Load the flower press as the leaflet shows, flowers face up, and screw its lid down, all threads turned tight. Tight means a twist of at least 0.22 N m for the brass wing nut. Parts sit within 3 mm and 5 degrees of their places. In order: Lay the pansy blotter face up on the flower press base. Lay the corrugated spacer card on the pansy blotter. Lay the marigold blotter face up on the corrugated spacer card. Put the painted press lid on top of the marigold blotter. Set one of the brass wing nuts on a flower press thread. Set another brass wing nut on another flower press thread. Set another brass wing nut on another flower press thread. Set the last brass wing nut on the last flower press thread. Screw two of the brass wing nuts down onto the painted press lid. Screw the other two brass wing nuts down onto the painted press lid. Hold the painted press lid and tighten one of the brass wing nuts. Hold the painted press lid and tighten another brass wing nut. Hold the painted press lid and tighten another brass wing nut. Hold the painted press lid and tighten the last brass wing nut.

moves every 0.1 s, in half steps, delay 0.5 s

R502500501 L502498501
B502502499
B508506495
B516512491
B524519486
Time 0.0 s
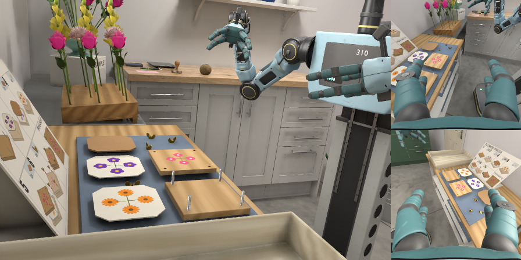C516 R531514553481544412402486514112t519434631i519566631m481566631r481434631e569556627 L577524437443536574580502560112t519566631i519434631m481434631r481566631e666542427

B531524482
R502498494 B537529478
B543533476
B548536473
B551538471
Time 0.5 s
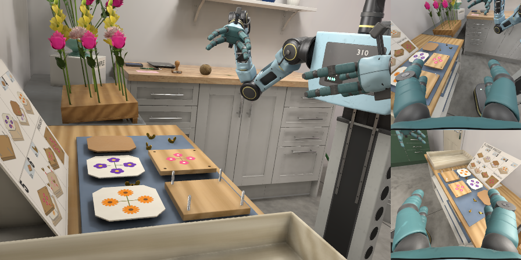C516 R529514549479544413402486517112t519434631i519566631m481566631r481434631e569556621 L572524432445537575581502558112t519566631i519434631m481434631r481566631e661542419

B553539470
B553540469
B553540469
B552539470
B549537472
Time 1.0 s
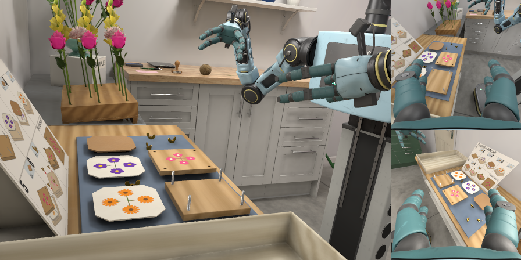C516 R522514533471544415404486525112t519434631i519566631m481566631r481434631e568556604 L555524412452537580586502551112t519566631i519434631m481434631r481566631e645542396

B545534474
B540530477
L504498505 B534526481
B526521484
B519515488
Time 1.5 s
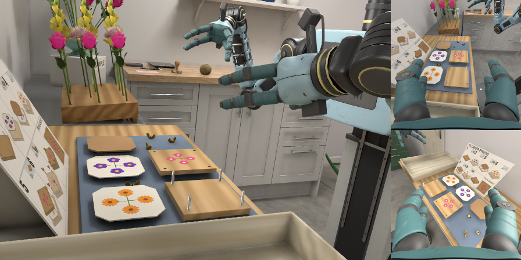C516 R510514512461544419408486536112t519434631i519566631m481566631r481434631e564556578 L528524389462536585591502540112t519566631i519434631m481434631r481566631e616542363

B512509493
hold
hold
hold
hold
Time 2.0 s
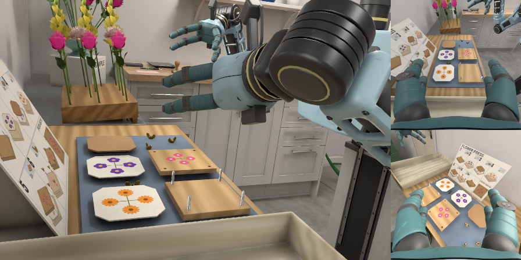C516 R501514499455544422411486544112t519434631i519566631m481566631r481434631e560556559 L509525375469536588594502533112t519566631i519434631m481434631r481566631e592542339

hold
hold
hold
hold
hold
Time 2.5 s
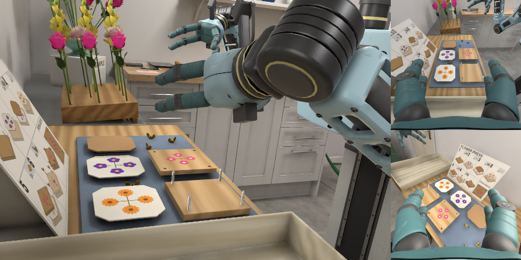C516 R501514500455544422411486544112t519434631i519566631m481566631r481434631e559556558 L508524375469537588595502533112t519566631i519434631m481434631r481566631e590542338

L503504502499498494500
L503514507492494483500
L507528512486484467500
L509544515475474451500
L515558514467460436500
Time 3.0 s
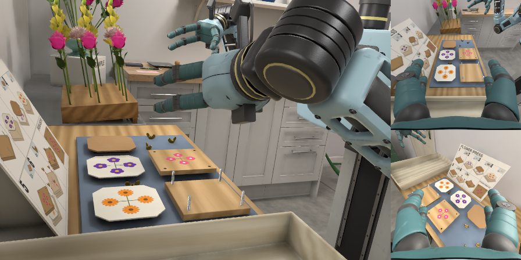C516 R501514499455544422411486544112t519434631i519566631m481566631r481434631e559556558 L508524375469536588595502533112t519566631i519434631m481434631r481566631e590542338

L520572510462444426500
L525582502459428424500
L531586492457414427500
L537584483457404434500
L540578475461398446500e532464480
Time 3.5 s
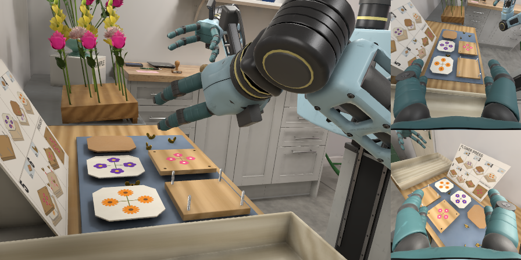C516 R500514499455544422411486544112t519434631i519566631m481566631r481434631e559556558 L509531377470554579588484545112t519566631i519434631m481434631r481566631e592539336

L543570470464398460500e534462481
L541558469470402473500e535464482
L539546473475412484500e530470486
L534534477481426493500e523476491
L528524482487444499500e518484495
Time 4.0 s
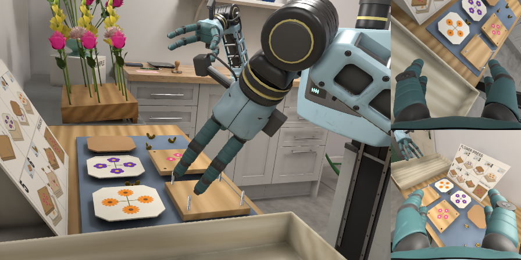C516 R500514499455544422411486544112t519434631i519566631m481566631r481434631e559556558 L515549374470587540535471589112t519566631i519434631m481434631r481566631e598533332

L519516489493464500500e515490495
hold
L507502497497492501500
hold
hold
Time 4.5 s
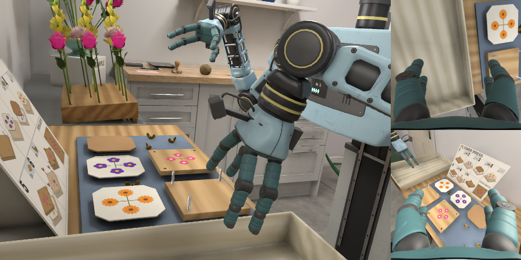C516 R500514499455544422411486544112t519434631i519566631m481566631r481434631e559556558 L521558369468594508480485597112t519566631i519434631m481434631r481566631e603527329

L502500501500500500500
hold
hold
hold
L503498499
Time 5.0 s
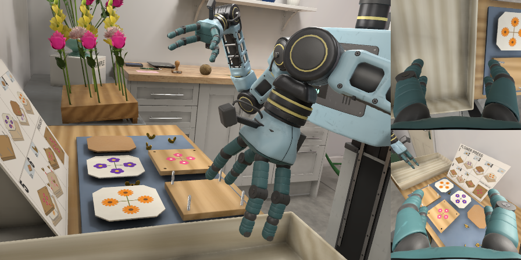C516 R500514499455544422411486544112t519434631i519566631m481566631r481434631e559556558 L523560367467594501469488594112t519566631i519434631m481434631r481566631e605526329

L504498500
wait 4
Rt500495498i500505498m500505498r500495498
Rt500485493i500515493m500515493r500485493
Rt500477486i500523486m500523486r500477486
Rt500478484i500523484m500523484r500477484
Rt500485488i500516487m500516487r500484487
Rt500493494
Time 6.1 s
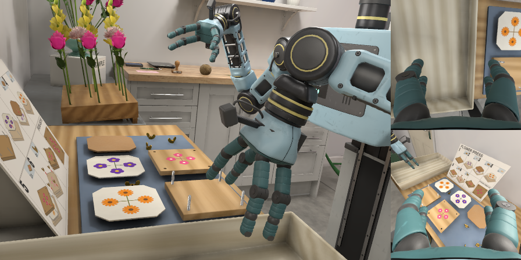C516 R500514499455544422411486544112t519434631i519566631m481566631r481434631e559556558 L523560368467594501469488594112t519566631i519434631m481434631r481566631e605526329

hold
hold
hold
R499500497498500499500
R495502492498500496500e492500497
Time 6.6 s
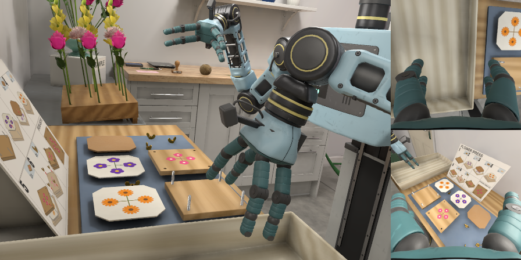C516 R500514499455544422411486544112t519408615i519590616m481590616r481410616e559556558 L523560368467594501469488594112t519566631i519434631m481434631r481566631e605526329

R489504484495500490500e483500494
R481508474494500484500e470500491
R473514461491498477500e459500486
R466518450490498472500e451500480
R461524435491500466500e441496477
R458530421494500461500e433492471
R457538408499502457500e428488468
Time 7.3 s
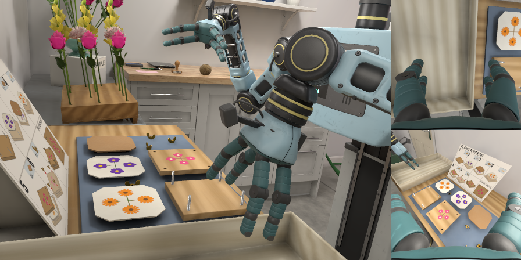C516 R499514498456544422411490544112t519406613i519591615m481591615r481409615e557556557 L523559368467594501469488594112t519566631i519434631m481434631r481566631e605526329

R458546399505504456500e425482466
R460556391510508454500e424474463
R463566391518512454500e424468463
R467576393525518457500e426462464
R470584402532522461500e430456465
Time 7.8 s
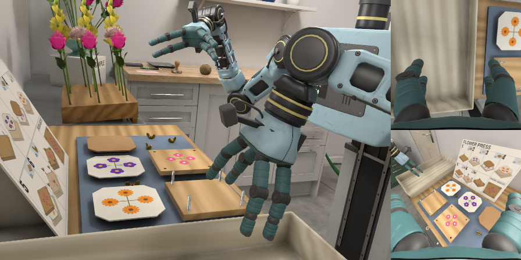C516 R493518487466547419410510543112t519406613i519591615m481591615r481409615e548556554 L523560368467594501469488594112t519566631i519434631m481434631r481566631e605526329

R470592417538526467500e435450468
R468598435541532474500e440446471
R466600457543536480500e447444475
R463598476544538488500e455444478
R460592496542538494500e463444483
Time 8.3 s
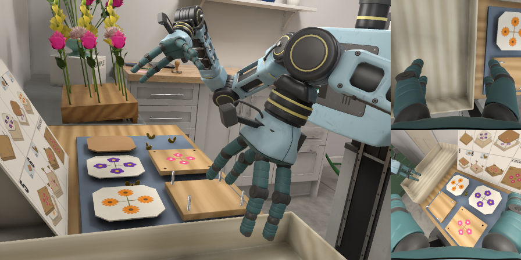C516 R484532464480565426422535552112t519406613i519591615m481591615r481409615e530549545 L523560368467595501469488594112t519566631i519434631m481434631r481566631e605526329

R458584513540538500500e470448488
R459574526537536505500e475452491
R461562535532534506500e481460493
R466548535526528507500e485466493
R472534532520522506500e489472495
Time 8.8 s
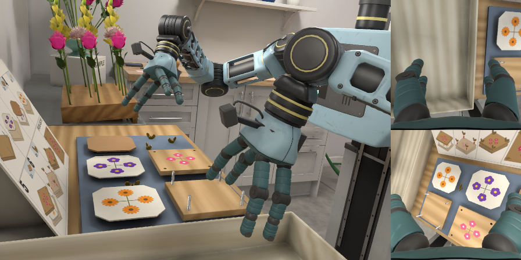C516 R477552453480586452442528576112t519406613i519591615m481591615r481409615e519538540 L523560367467594501469488594112t519566631i519434631m481434631r481566631e605526329

R479522525516516505500e492480495
R488512516e495488497
hold
R500502504502502501500
hold
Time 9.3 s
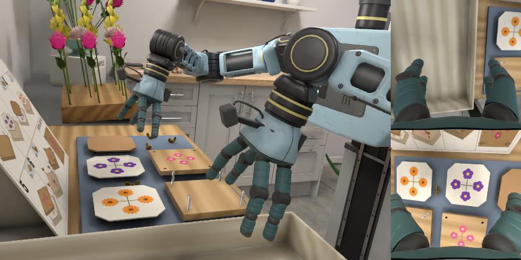C516 R468566459470593479461508592112t519406613i519591615m481591615r481409615e516530539 L523560367467594501469488594112t519566631i519434631m481434631r481566631e605526329

hold
R502498501
hold
hold
hold
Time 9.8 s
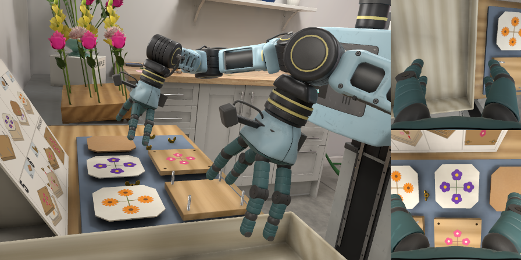C516 R466568462467593486466502594112t519406613i519591615m481591615r481409615e515528538 L523560367467594502469488594112t519566631i519434631m481434631r481566631e605526329

R503498502
hold
R503498502
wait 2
R495512497503500492500t500513509i500494504m500494504r500506504
R487528494506500483500
R478546490511500472500i500494503m500494503r500506503
R470558488515500465500t500503501i500494503m500494503r500506503
R465564487518500461500t500498499i500499501m500499501r500501501
R467564488518500461500t500502501i500496503m500496503r500504503
R477558492514500471500t500499499i500499500m500499500r500501500
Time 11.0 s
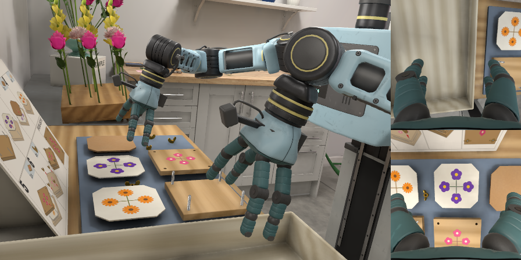C516 R465570461471595487466502594112t519415620i519588618m481588618r481412618e514529537 L523560368467594501469488594112t519566631i519434631m481434631r481566631e605526329

R487552494509500479500t500502501i500495503m500495503r500505503
R495548497i500496502m500496502r500504502
R498544499t500503502i500495503m500495503r500505503
R500532500t500501500i500502499m500502499r500499499
R502518501i500503498m500503498r500497498
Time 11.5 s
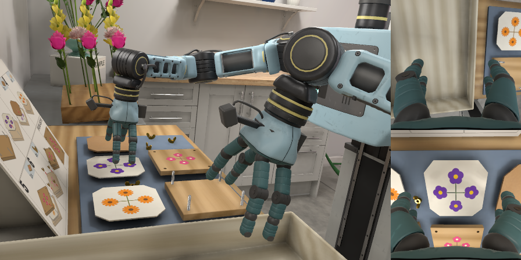C516 R459582459496600498467500594112t519418622i519582622m481582622r481418622e509531521 L523560367467594501469488594112t519566631i519434631m481434631r481566631e605526329

Rt500499499
Rt500506504i500494504m500494504r500505504
Rt500511508i500488508m500488508r500511508
Rt500511508i500488508m500488508r500512508
Rt500501500i500498501m500498501r500505502
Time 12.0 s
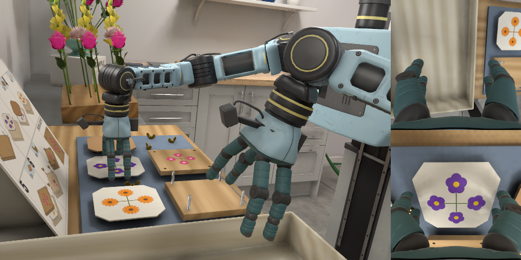C516 R458590459501600500467500594112t519420622i519579623m481579623r481421623e509533516 L523560367467594501469488594112t519566631i519434631m481434631r481566631e605526329

Rt500502500i500495502m500495502r500505502
hold
Rt500503501
Rr500505502
hold
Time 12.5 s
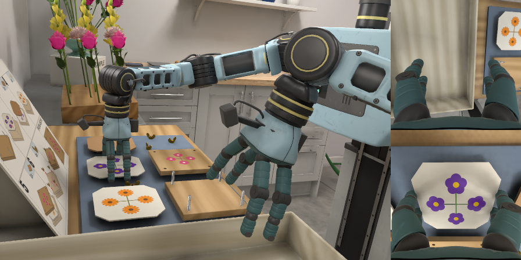C516 R458590459500600500467500594112t519425627i519576626m481576626r481425627e509533516 L523560367467594502469488594112t519566631i519434631m481434631r481566631e605526329

hold
R502480501
R502460501
R504432500
R515416495
R543424480
R577446466
R600470455
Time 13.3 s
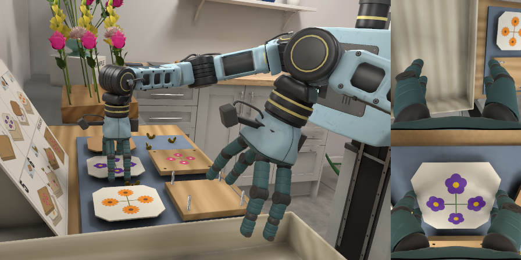C516 R458588459500600500467500594112t519425625i519576626m481576626r481425626e509532517 L523560367467595502469488594112t519566631i519434631m481434631r481566631e605526329

R613486449
R621496445
R624500444
R627502443
R627502443
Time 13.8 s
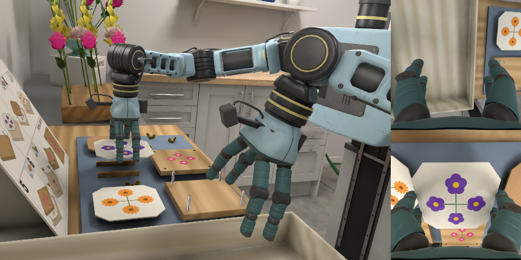C516 R468576454500600500467500594112t519425625i519576626m481576626r481425626e508529519 L523560367467594502469488594112t519566631i519434631m481434631r481566631e605526329

R625502442e499512461
R624502444e496502455
R617506447e496502450
R606508454
R586510462
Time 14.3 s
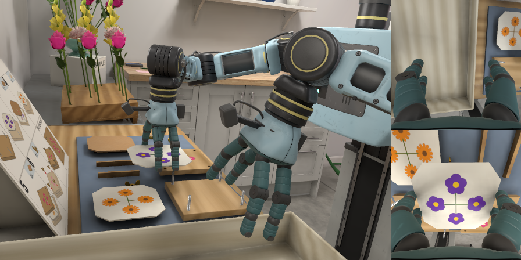C516 R489575444499600500467500594112t519425625i519576626m481576626r481425626e509531518 L523560367467595502469488594112t519566631i519434631m481434631r481566631e605526329

R565510473
R541506484
hold
R510500499
hold
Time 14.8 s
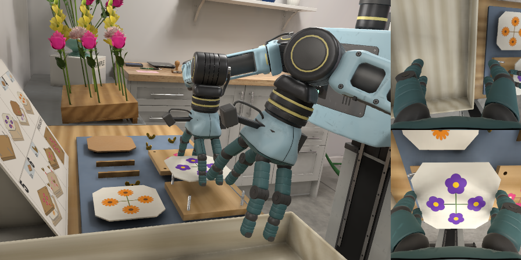C516 R513576432499600500467500594112t519425625i519576626m481576626r481425626e509533508 L523560367467594502469488594112t519566631i519434631m481434631r481566631e605526329

hold
hold
hold
hold
R501500503
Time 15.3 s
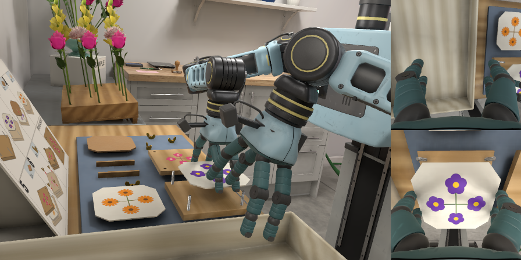C516 R519577430500600500467500594112t519425625i519576626m481576626r481425626e509534505 L523560367467594502469488594112t519566631i519434631m481434631r481566631e605526329

hold
hold
R501500503
Rt500504502m500496502r500504502
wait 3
R489508498
R478518493
R478530493
R488538497
R496542500500500500500
R501542503
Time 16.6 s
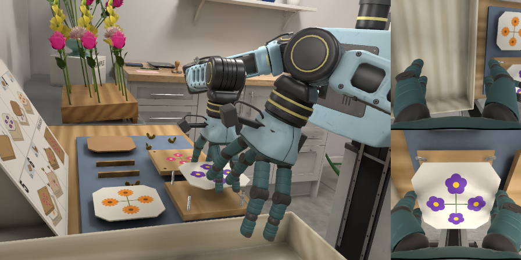C516 R518578430500600500467500594112t519425626i519576626m481576626r481425626e509535505 L523560367467594502469488594112t519566631i519434631m481434631r481566631e605526329

R501530503
Rt500503501i500497501m500497501r500503501
Rt500501501i500499501m500499501r500501501
Rt500499499i500501499m500501499r500499499
Rt500496498i500503498m500503498r500497498
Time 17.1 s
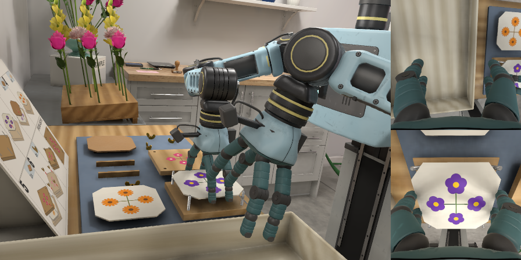C516 R515584429500600500467500594112t519425626i519576626m481576626r481425626e510537505 L523560367467594502469488594112t519566631i519434631m481434631r481566631e605526329

Rt500495497i500504497m500504497r500495497
Ri500505496m500505496r500495496
Rt500498498i500503498m500503498
Rt500499499i500501499r500498499
Rt500499499
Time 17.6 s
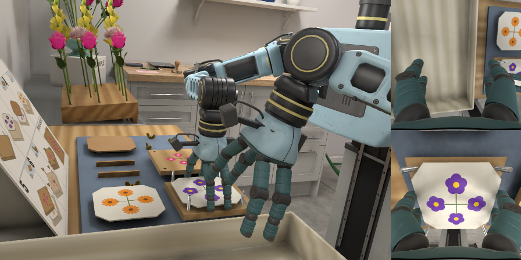C516 R515587429500600500467500594112t519425625i519577625m481577625r481424625e510538505 L523560367467594502469488594112t519566631i519434631m481434631r481566631e605526329

hold
hold
hold
R502472501
R500444504
R486416517501500503500
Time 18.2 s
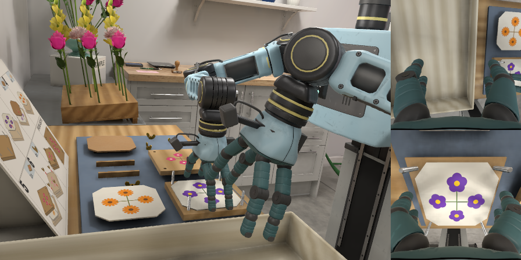C516 R515587429500600500467500594112t519419622i519581622m481582622r481418622e510538505 L523560367467594502469488594112t519566631i519434631m481434631r481566631e605526329

R471410538501500506500e482440529
R446430565501500510500e485442564
R428460587500500512500
R415486602499500513500
R409496608500500514500
R408500610499500516500
R407502611501500517500
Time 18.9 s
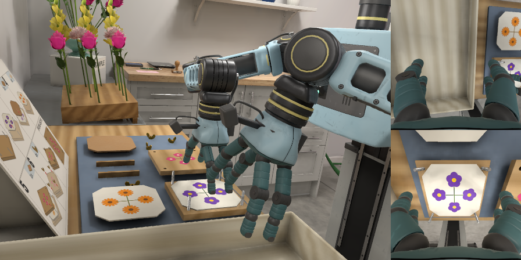C516 R513577431499600500467499594112t519419622i519581622m481582622r481418622e508533506 L523560367467594502469487594112t519566631i519434631m481434631r481566631e605526329

R407504611501500517500
R407504611501500517500
R407502611501500517500
R407502611501500517500
R407502611501500517500
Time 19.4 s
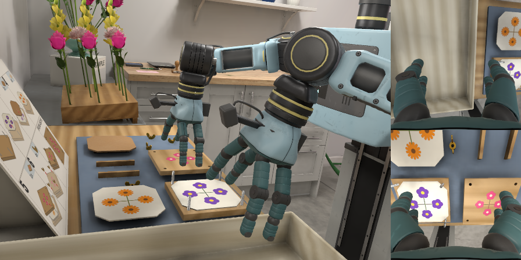C516 R497572450490599499467497594112t519419622i519581622m481582622r481418622e509526526 L523560367467594502469488594112t519566631i519434631m481434631r481566631e605526329

R408502610501500517500
R408502610500502519500
R409502608498500518500
R416502601499500516500
R427500588500500514500
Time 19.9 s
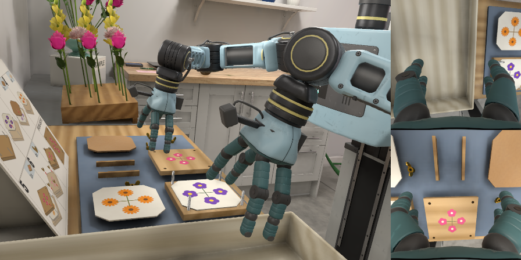C516 R476573474478598499467494594112t519419622i519581622m481582622r481418622e518523546 L523560367467594502469488594112t519566631i519434631m481434631r481566631e605526329

R452500560
hold
R492498512
hold
hold
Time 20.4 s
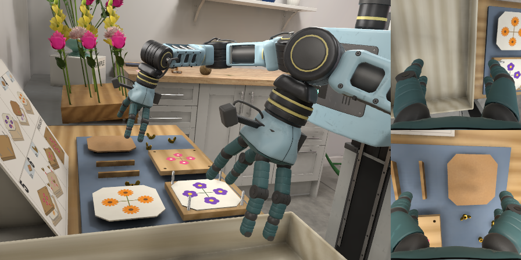C516 R457574495468595498468491594112t519419622i519581622m481582622r481418622e525521555 L523560368467594502469488594112t519566631i519434631m481434631r481566631e605526329

hold
hold
hold
hold
R504498498
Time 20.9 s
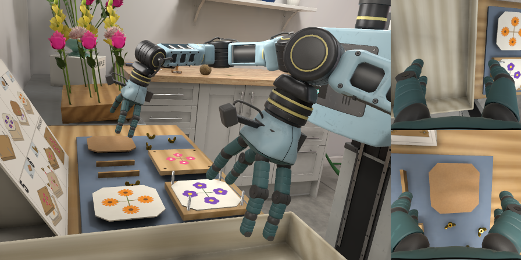C516 R452574501464593499468489594112t519419622i519581622m481582622r481418622e526521556 L523560368467594501469488594112t519566631i519434631m481434631r481566631e605526329

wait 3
R497508498501500491500
R488518497500500481500
R478530498501500469500
R473538497502500461500
R473540497503500459500
R476540497503500459500
